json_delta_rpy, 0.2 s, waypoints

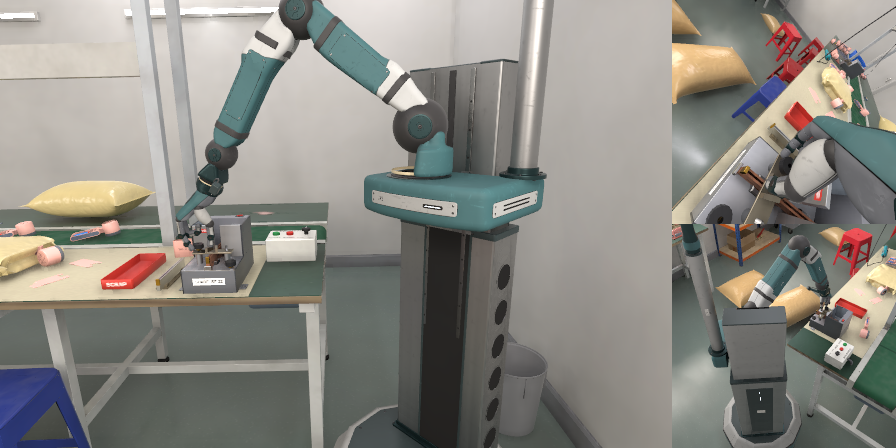R 387 -423 119, -19 7 -98, 70 -69 -18, 19, tips 15 26 124, 14 76 126, 6 44 74. Base. Camera 787 543 419, -64 -72 -25, -74 67 -2

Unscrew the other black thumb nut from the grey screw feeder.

{"arm": {"position": {"x": 23.3, "y": -21.1, "z": -3.1}, "rotation": {"roll": -1.0, "pitch": -0.5, "yaw": 1.0}, "grip": 0.15, "thumb": {"thumb_x": 0.2, "thumb_y": -1.1, "thumb_z": 0.3}, "index": {"index_x": 2.0, "index_y": -13.0, "index_z": -1.0}, "middle": {"middle_x": -0.1, "middle_y": 0.0, "middle_z": 0.1}}}
